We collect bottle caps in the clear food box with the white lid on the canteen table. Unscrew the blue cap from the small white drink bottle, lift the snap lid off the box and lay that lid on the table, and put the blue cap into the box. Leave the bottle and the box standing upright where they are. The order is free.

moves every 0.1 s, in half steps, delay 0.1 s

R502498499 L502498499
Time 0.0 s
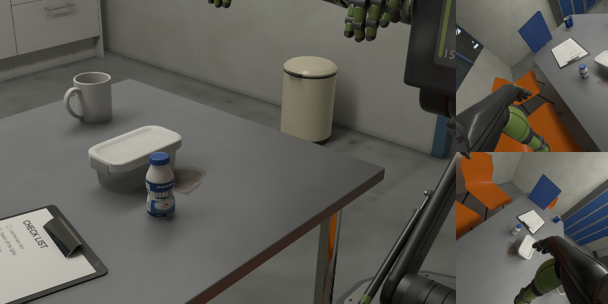C526 R510566544499600500435500424096t515488623i521606624m504606625r487607622l472604602e521565623 L555560473501600500566499575096t515512623i521394624m504394625r487393622l472396602e636519450

R502502499 L502502499
R502512499e501514502 L502512499e498514501
R503524501e500530500 L503526501e498528501
R503536501e501540502 L503538501e498540501
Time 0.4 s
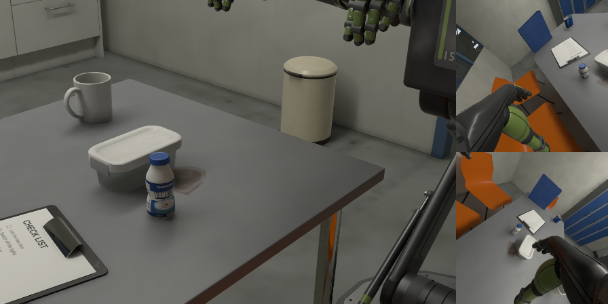C526 R510569544499600500435500424096t515488623i521606624m504606625r487607622l472604602e521568623 L555563473501600500566499575096t515512623i521394624m504394625r487393622l472396602e635522449

R502546499e503544505 L503546501e499544498
R502548499e504546507 L502550499e499544498
R502544499e502544503 L503544498e500542500
R502540499e500542500 L503538498e498542501
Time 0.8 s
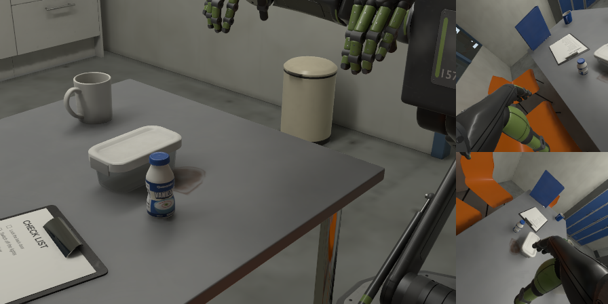C526 R510580544500600500435500424096t515488623i521606624m504606625r487607622l472604602e521578624 L555574473501600500566499575096t515512623i521394624m504394625r487393622l472396602e635532449

R503536498e500540500 L502536499e498540501
R503536498e501540502 L502538499e498538501
R502538499e501540502 L502538499e498538501
R502536499e501540502 L502536499e499538503
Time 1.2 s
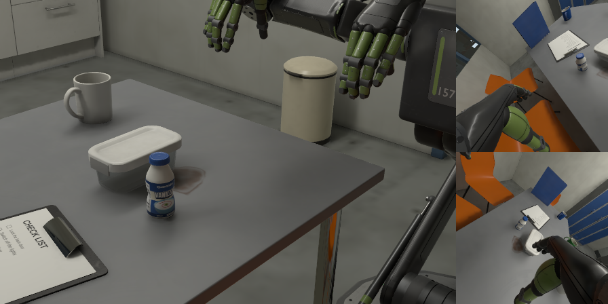C526 R510588544499600500435500424096t515488623i521606624m504606625r487607622l472604602e521586624 L555582473501600500566499575096t515512623i521394624m504394625r487393622l472396602e635541449

R502536499e500540500 L502538499e498540501
R502538499e501542502 L502538499e498540501
R502538499e501542502 L502538499e498540501
R502534499e500540500 L502534499e499538503
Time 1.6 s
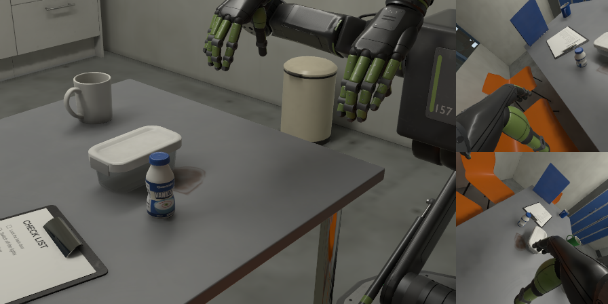C526 R510597544499600500435500424096t515488623i521606624m504606625r487607622l472604602e521595624 L555591473501600500566499575096t515512623i521394624m504394625r487393622l472396602e635550449

R502524499e496536493 L502526499e499534506
R502510499e497522495 L502512499e499520506
R502502499
hold
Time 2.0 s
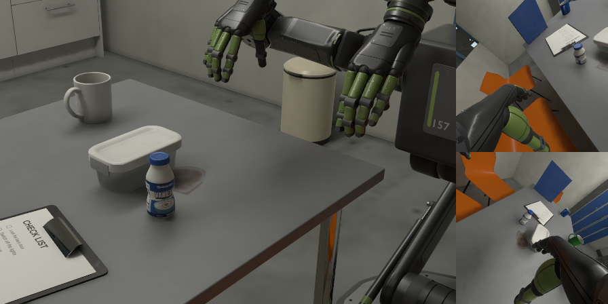C526 R510601544499600500435500424096t515488623i521606624m504606625r487607622l472604602e521600623 L555595473501600500566499575096t515512623i521394624m504394625r487393622l472396602e636554450

R502500499
hold
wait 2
Li501500500r500513502l500503502
Li502500500m501500500r501546492l502524507
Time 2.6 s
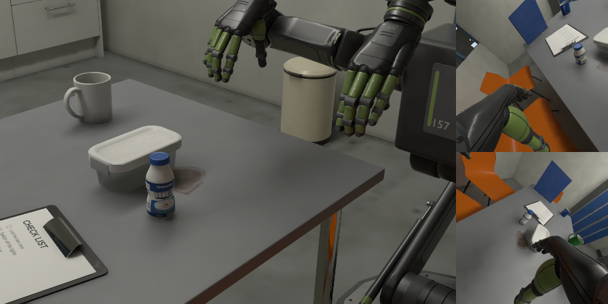C526 R510601544499600500435500424096t515488623i521606624m504606625r487607622l472604602e521600623 L555595473501600500566499575096t515512623i521394624m504394625r487394622l472396602e636554450

Li502500500m502500500r502560468l506556494
Lr502547450l507560465
Lr502519457l504535454
Ll501507468
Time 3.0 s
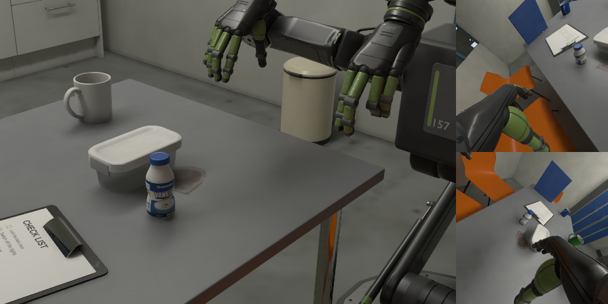C526 R510601544499600500435500424096t515488623i521606624m504606625r487607622l472604602e521600623 L555595473501600500566499575096t515512623i523395624m506394625r490459581l479461583e636554450

Ll500499487
Lr500500497
Rt500498500i500503499m500501500 Ll501500498
Rt500492496i500510495m500506497r500503499l500501499 Ll501500498
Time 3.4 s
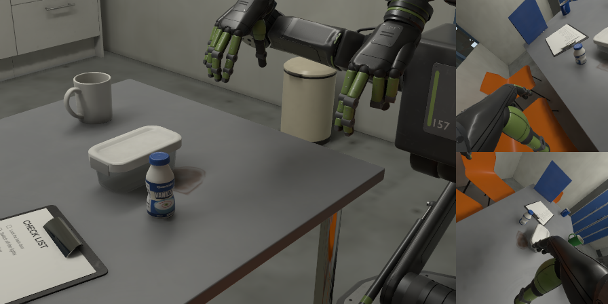C526 R510601544499600500435500424096t515488623i521606624m504606625r487607622l472604602e521600623 L555595473501600500566499575096t515512623i523394624m506394625r490460567l478461561e636554450

Rt498484491i500518489m500514491r500511494l499506496 Lr500500499
Rt499481487i500520487m500518488r500518488l499512491 Ll500500499
Rt501484487i500517486m500517487r500518486l499515487
Rt501491492i500510490m500511491l498514486
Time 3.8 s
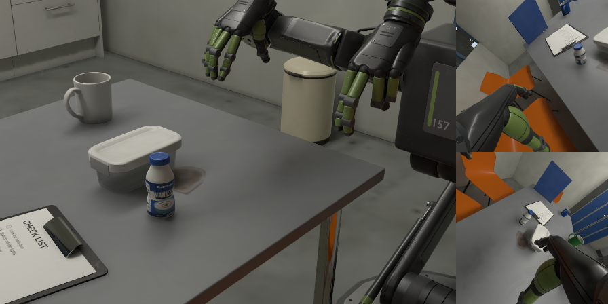C526 R510601544499600500435500424096t514469612i521623615m504623615r487621613l471613596e521600623 L555595473501600500566499575096t515512623i523394624m506394625r490460566l479461560e636554450

Ri500504493r500507494
Ri500501497
Rt500502501i500496503m500497502r500498502l501500500
R498500497500496500500t500509508i500488510m500488510r500488510l502495505
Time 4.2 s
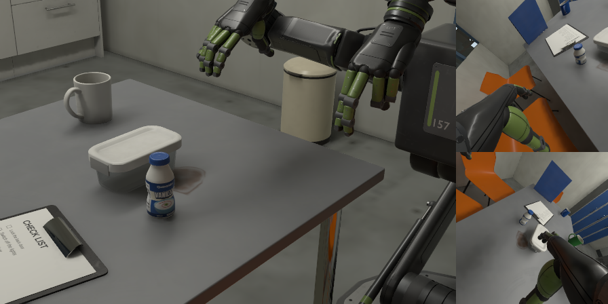C526 R510601544499600500435500424096t515464607i521629607m504630608r487630605l470622587e521600623 L555595473501600500566499575096t515512623i523394624m506394625r490460566l479461559e636554450

R493500493500492500500t500512509m500488510r500488510
R483504490500482500500t500510508i500494505m500493506r500494504l501495505
R476508485500474500500t500506504m500499500r500496502
R472510483500468500500t500509504i500491504m500495501
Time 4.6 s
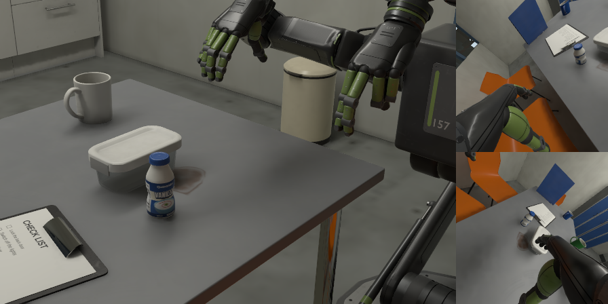C526 R508602543500600500443500418096t515476616i521619616m504619618r487619614l472614595e521600623 L555595473501600500566499575096t515512623i523394624m506394625r490460566l479461559e636554450

R468510481498464501500t500496498i500497502m500497502
R467508479498464501500t500498499
R465510477501464502500t500507502i500497501m500499500
R465510477501462502500t501530508i500484505m500491502
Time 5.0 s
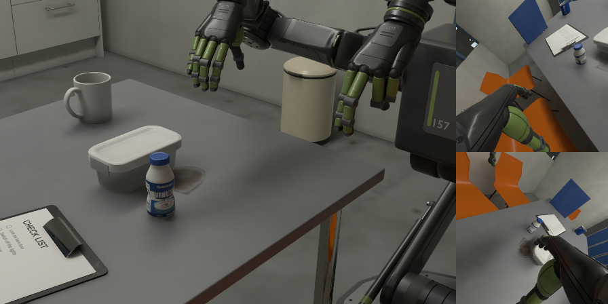C526 R501604538500600500466500406096t515477617i521615619m504616620r487617615l472614595e519600621 L555595473501600500566499575096t515512623i523394624m506394625r490460566l479461559e636554450

R467510479498462501500t500499499i500501499m500501500
R467510479498462501500
R465510480500464500500t500484495m500505499
R467510479500464500500
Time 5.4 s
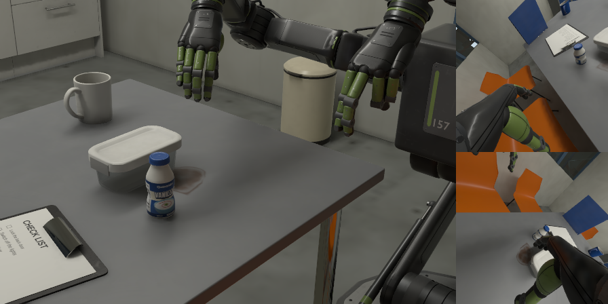C526 R493607534500600500495500400096t515481618i521614619m504616620r487617615l472614595e516599615 L555595473501600500566499575096t515512623i523394624m506394625r490460566l479461559e636554450

R467510479498462501500i500501500
R467510479499462503500
R467510479501462502500
R467510479500462500500e480488449
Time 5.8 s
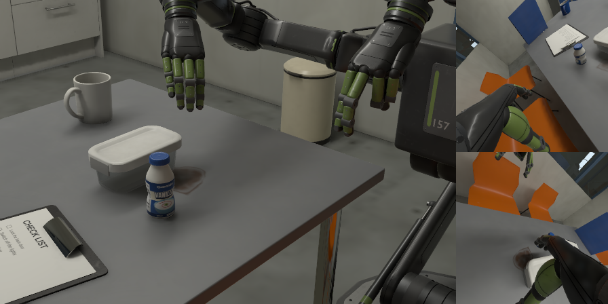C526 R485609529500600500523500403096t515478618i521616618m504616620r487617615l472614595e511598605 L555595473501600500566499575096t515512623i523394624m506394625r490460566l479461559e636554450

R467510479498462501500
R467508479499464503500
R467510479501464502500
R467512479501462502500
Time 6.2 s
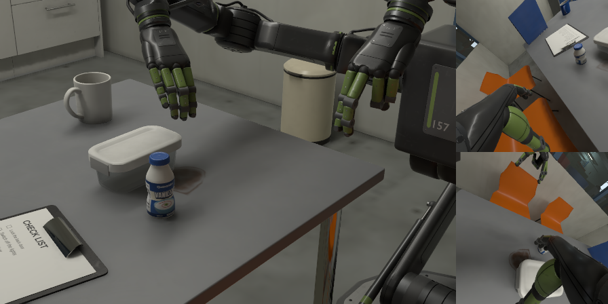C526 R477612524500600500550500413096t515478618i521616618m504616620r487617615l472614595e507595592 L555595473501600500566499575096t515512623i523394624m506394625r490460566l479461559e636555450

R467512479501462502500
R471508481501468502500
R477506487500474500500
R486502493498482501500
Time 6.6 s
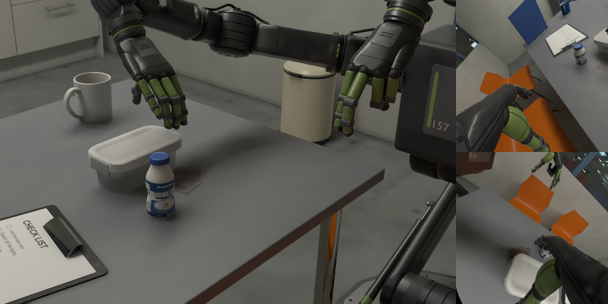C526 R470615520501600500571500429096t515478618i521616618m504616620r487617615l472614595e505592574 L555595473501600500566499575096t515512623i523394624m506394625r490460566l479461559e636555450

R492500496499490503500
hold
R502498499
R503498501500500500500
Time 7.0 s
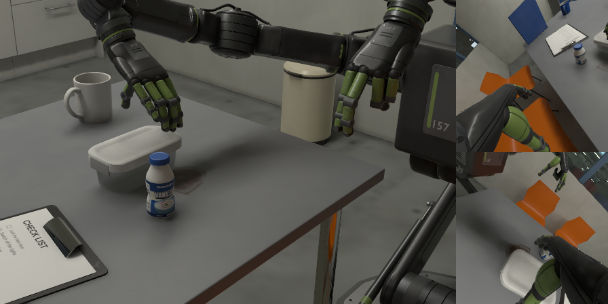C526 R469615519500600500575500434096t515478618i521616618m504616620r487617615l472614595e506591570 L555595473501600500566499575096t515512623i523394624m506394625r490460566l479461559e636555450

hold
Rt500501501i500498502m500497502r500499501l500498502
R502510499t500505503i500495503m500495503r500496503l500495504 L503500501501500502500
R503528498i500494503m500495503 L501502502502498503500
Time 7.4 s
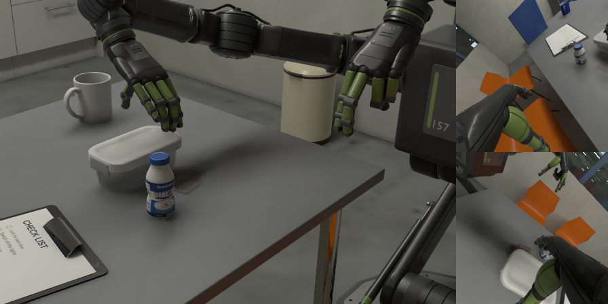C526 R468615519500600500575500434096t515478618i521615619m504615621r487616616l472613596e506592571 L555595473501600500566499575096t515512623i523394624m506394625r490460566l479461559e636555450

R502538499t500507504i500493504m500495503r500495503l500496503 L500504500502496506500
R503538501500498500500t500506503m500495503r500495503l500492505 L498504501502494506500
R503534501t500507503i500494503m500495502r500495503 L499506503504494509500
R503526501t500507502i500494502m500494501r500495502 L499510503503492512500
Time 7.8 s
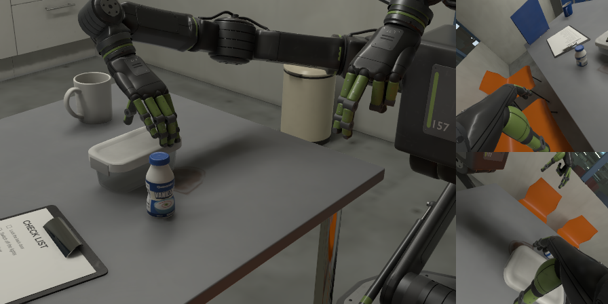C526 R468623519500600500576500435096t515485622i521608623m504609624r488611619l472607601e505596573 L554596473497600501564501577096t515512623i523394624m506394625r490460566l479461559e636555449

R503514501i500499500m500495500r500495501l500499501 L498512501505490514500
Rt500498499m500495500r500495500 L497514502506490516500
Rt500497499i500502499m500495500r500494500 L497516502506490516500
Rt500502500i501500500m500499500l500497502 L499516503506488516500
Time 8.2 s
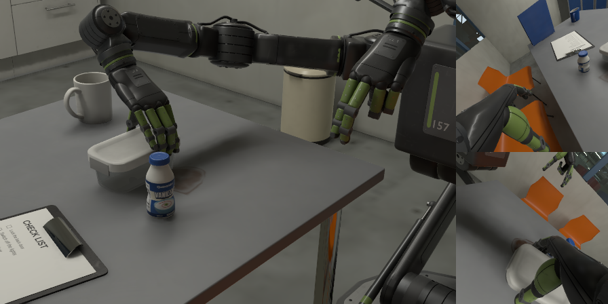C526 R468627519500600500576499435096t515488623i521606624m504602625r488603621l472603603e505598574 L552599474486599505557505582096t515512623i523394624m506394625r490460566l479461559e637557447

Rt501531504i500486504m500492501 L499514503506488516500
Rt502558499i499471505m500485501r500492501 L497514502506488516500
Rt503569490i499465502m500478499r501487502 L495516503506490516500
Rt503566490i499464502m501477499r501486502 L498516504506490516500
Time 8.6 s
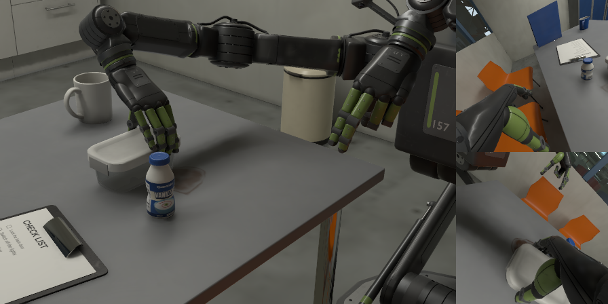C526 R468627519500600500576499435093t516494624i521603625m504602625r487602621l472600605e505598574 L551603474474596507549507587096t515512623i523394624m506394625r490460566l479461559e637558446

Rt503571488i499459502m501471497l500495502 L498516504506488516500
Ri499460502 L497516502506488516500
R502484499500500500500 L495516503506490516500
R503464498i499461502m501473498r501488501e502478489 L496514505507490517500
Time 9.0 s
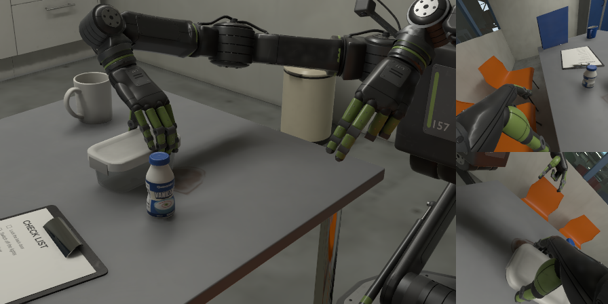C526 R469627519500600500576500435093t516493624i521601625m504601625r487601622l472595607e505597573 L549607475462592508540509591096t515512623i523394624m506394625r490460566l479461559e636560445

R512438492500504500500e504468492 L498514504506488516500
R522416485500508500500e506464491 L499516503504488517500
R527406479500510500500e509458489 L498516504504490517500
R530402477500512500500 L498516504506490516500
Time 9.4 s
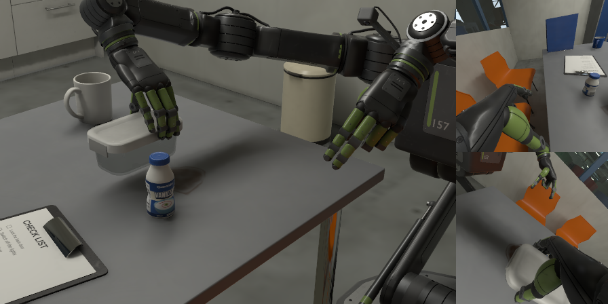C526 R471613516500600501573500432093t516493624i521601625m504600625r487601621l472595607e506589571 L548611476450586507531510594096t515512623i523394624m506394625r490460566l479461559e634562444

R530400477500512500500 L497516502506488516500
R532400476498512501500 L497516502506488516500
R540412470500516500500t501573488 L496516505506490516500
R552424463500520500500 L496516505506490516500
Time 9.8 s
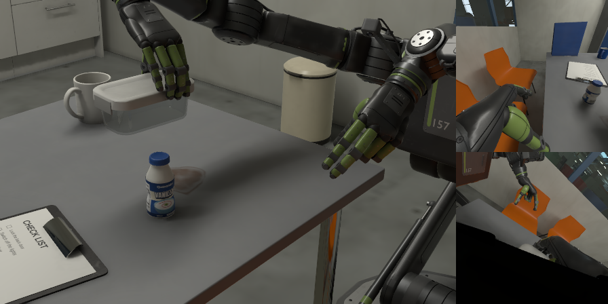C526 R478592511500600500566500425093t516493624i521601625m504600625r487601621l472595607e509580567 L546614476440580506522509597096t515512623i523394624m506394625r490460566l479461559e631565444

R562448453500526500500e505486521 L498516504506488516500
R574470445500532500500 L498516504506488516500
R581488441499534498500 L496516505506488516500
R582496440499534498500 L495516503506490516500
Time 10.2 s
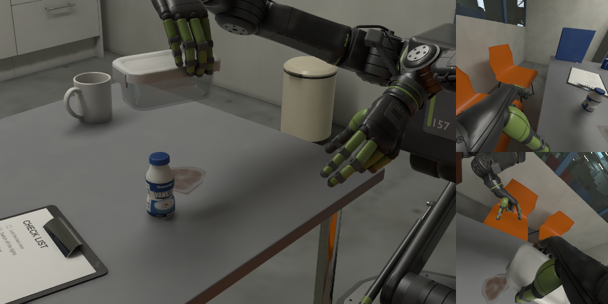C526 R492583501500600501549501413093t515493624i521601625m504600625r487601621l472595607e509578571 L544618477430572504513507599096t515512623i523394624m506394625r490460566l479461559e627568445

R581510441500534500500 L495516503506490516500
R574526445500532500500e498506511 L496518505506488516500
R561550454499526498500e496514515 L496516505504488517500
R550572464499520498500e492524517 L496516505506490516500
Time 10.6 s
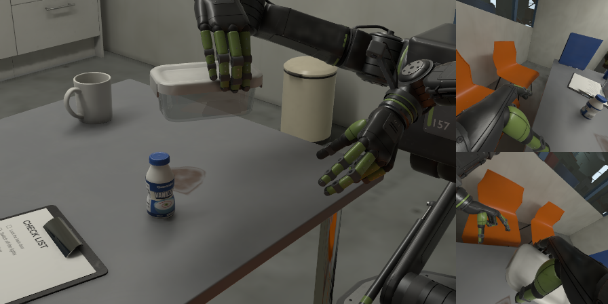C526 R507586490500600501529501404093t515493624i521601625m504600625r487601621l472595607e508579573 L543621478423564501505504600096t515512623i523394624m506394625r490460566l479461559e623571445

R543586471500516500500 L498512504505492514500
R540590473500516500500 L499510503503492512500
R536586475500514500500 L499508503503494508500
R533580478500512500500 L498504501503496505500
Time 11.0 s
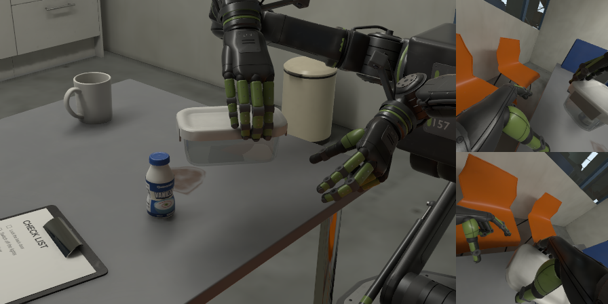C526 R518606482500600501514501401093t515493624i521601625m504600625r487601621l472595607e506587576 L541624479417555497497501600096t515512623i523394624m506394625r490460566l479461559e618576447

R527564482498510501500 L500502500502498503500
R518542488498508501500e498510501 L503502501499498503500
R511520495 L503500501499498503500
R506504498t502572488i499463502r501487502
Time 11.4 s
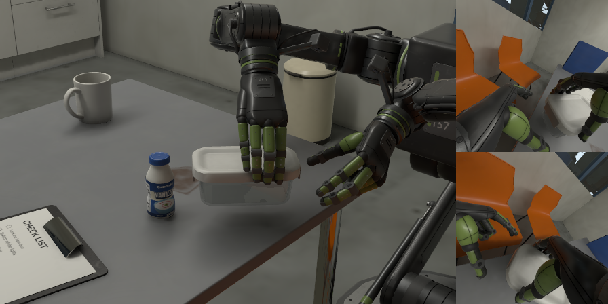C526 R522619479500600500507500400093t515493624i521601625m504600625r487601621l472595607e506590576 L541625479415553496495500600096t515512623i523394624m506394625r490460566l479461559e617577447

hold
hold
hold
hold
hold
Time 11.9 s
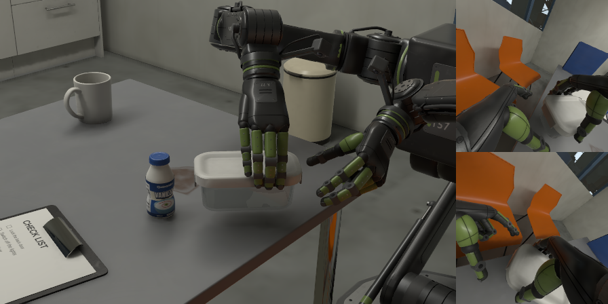C526 R522620479500600500507500400093t515493624i521601625m504600625r487601622l472595607e506590576 L541625479415553495495500600096t515512623i523394624m506394625r490460566l479461559e617577447

R503494501 L503496501
hold
L504496499
hold
L503498501
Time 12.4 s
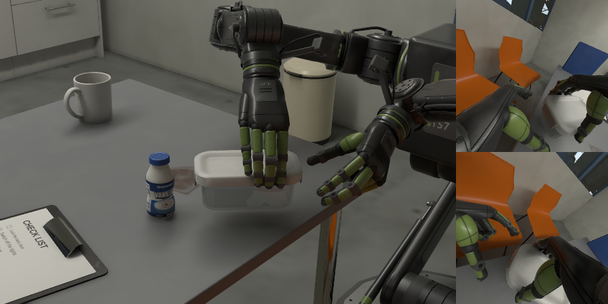C526 R522619479500600500507500400093t515493624i521601625m504600625r487601622l472595607e506590576 L541625479415553495495500600096t515512623i523394624m506394625r490460566l479461559e617577447

L497500502
L481508503
L463516503
L453520502500502500500
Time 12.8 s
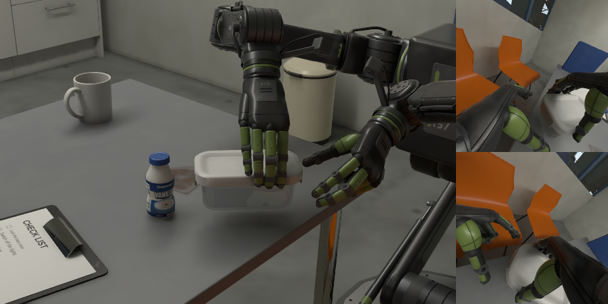C526 R523619479500600500507500400093t515493624i521601625m504600625r487601622l472595607e506590576 L536627479415553495495500600096t515512623i523394624m506394625r490460566l479461559e614578449

Rt501572489m501473498r501488501 L456520503e476530511
R504496499 L463512503e479542505
L471504500e486544497
L474502498e488534501
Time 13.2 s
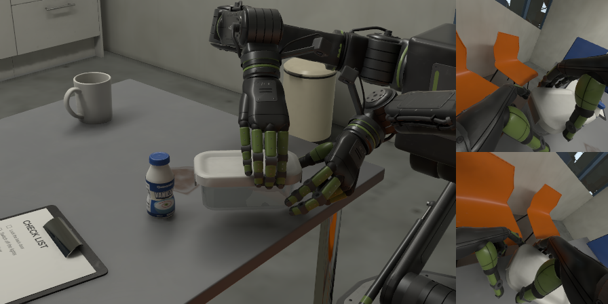C526 R523619479500600500507500400093t514492624i521601626m504600625r487601622l472595607e506590575 L528630479415553496495500600096t515512623i523394624m506394625r490460566l479461559e610586450

L478500500e491520504
Le493512504
L500498500500500500500
hold
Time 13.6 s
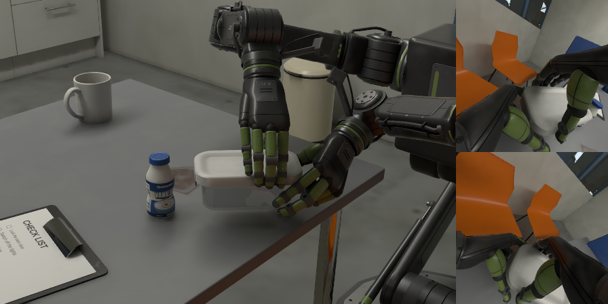C526 R523619479500600500507500400093t514492624i521601626m504600625r487601622l472595607e506590575 L524631479415553496495500600096t515512623i523394624m506394625r490460566l479461559e609589450

hold
Lt500495501i500508501m500505500
hold
Lt500495501i500507500m500505500
Lt500494500i501505500m500505500
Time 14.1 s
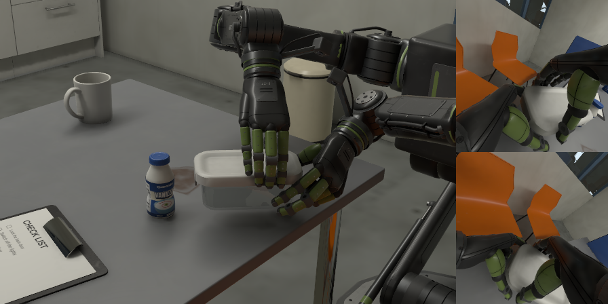C526 R523619479500600500507500400093t514492624i521601626m504600625r487601622l472595607e506590575 L524631479415553496495500600092t515508624i523402625m506398625r490460566l479461559e609589450

Lt500494500i501505500m500505500
Lt500495500i500506500m500505500
Rt504572489i499464502 Lt500494500i500505500m501505500
Lt500494500i500506500m501505500
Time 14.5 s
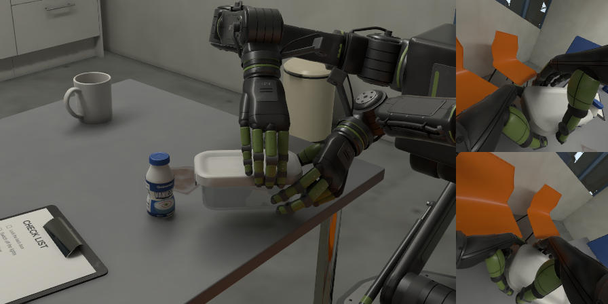C526 R523619479500600500507500400093t514492624i521601626m504600625r487601622l472595607e506590575 L524631479415553496495500600077t515500624i524410625m506405625r490460566l479461559e609589450

Lt500499500i500506500m500505500
Li500501500m500505500
Lm500505500
Lm500505500
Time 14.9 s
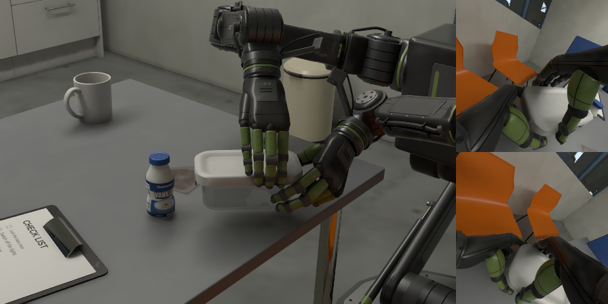C526 R523619479500600500507500400093t514492624i521601626m504600625r487600622l472595607e506590575 L524631479415553496495500600074t515500624i524411625m506412625r490460566l479461559e609589450

Lm500505500
Lt501481500i499510500m500508499r500500499
Lt502454494i498523499m499519496r500500497l500499498
Lt505434479i498534494m499531490l501500497
Lt506433477i498536494m499532490r500500497l501499497
Lt507433475i497537492m499534489r500500497l501499497
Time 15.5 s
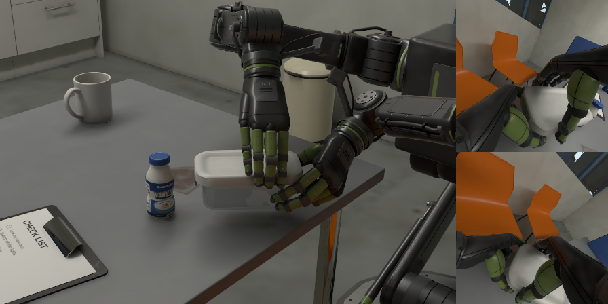C526 R523619479500600500507500400093t514492624i521601626m504600625r487600622l472595607e506590575 L524631479415553496495500600068t515497624i524412625m506414625r490460564l479461558e609589450

R503496501 Lr500500497
R503490501 Lr500500497l500500498e499510498
R502484499 L503500501r500499497l500500498
R502478499 L502504499e498524497
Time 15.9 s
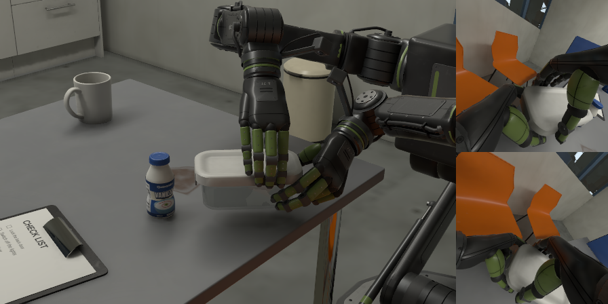C526 R523618479500600500507500400093t514492624i521601626m504600625r487600622l472595607e506589575 L524630479415553496495500600068t515497625i523413625m506414625r490460560l479460554e609590450

R503472501 Lr500499498l500499498e498526497
R503468501
R503472501 L503498501
R501470502 L503496501r500499499l500499499e501508497
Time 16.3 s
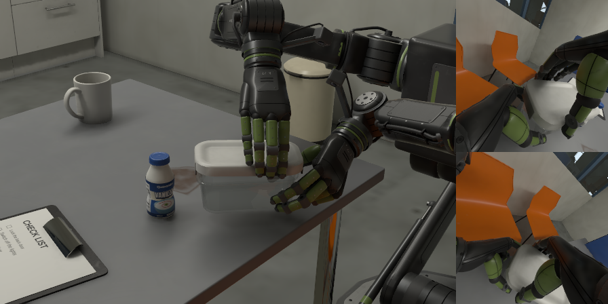C526 R523613479500600500507500400093t514492624i521601626m504600625r487600622l472595607e506587574 L524631479415553496495500600068t515497625i523413625m505414625r490459557l478459552e609593449

R503470501 Le499516498
R502470499 L503494501e499518498
R502472499 L503494501r499499499e501514497
R503482501 Le502508496
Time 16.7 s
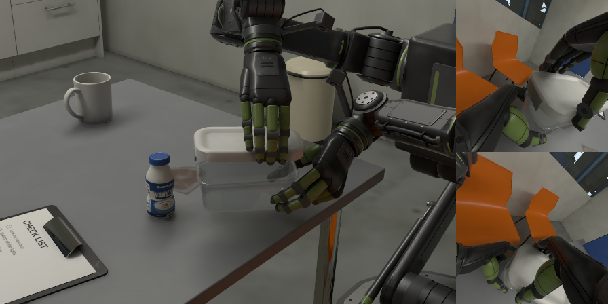C526 R522607479500600500507500400093t514492624i521601626m504600625r487600622l472595607e507585573 L524631479415553496495500600068t515497625i523413625m505414625r490458556l478458551e609597448

hold
Rt504572489i499465502r501487502
hold
R504498507
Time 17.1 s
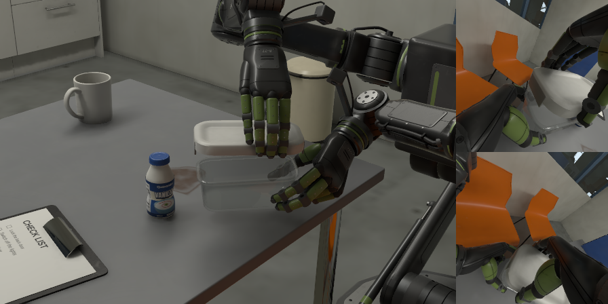C526 R523606479500600500507500400093t515492624i521601626m504600625r487600622l472595607e507585573 L524631479415553496496500600068t515497625i523413625m505414625r490458556l478458551e609597448

R512498525
R519496550m500473498r501489501 Lt505433475r500499500
R529496575e504504570
R535500595
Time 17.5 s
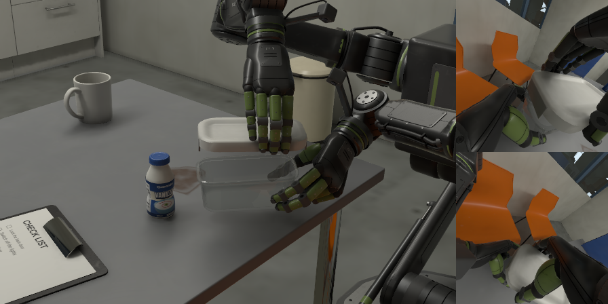C526 R525606486500600500507500400093t515492624i521601626m503600625r487600622l472595607e507586583 L524631479415553496496500600068t513496625i523413625m505414625r490457556l478458551e609597448

R537514598
R537532594
R531552582
R526568567
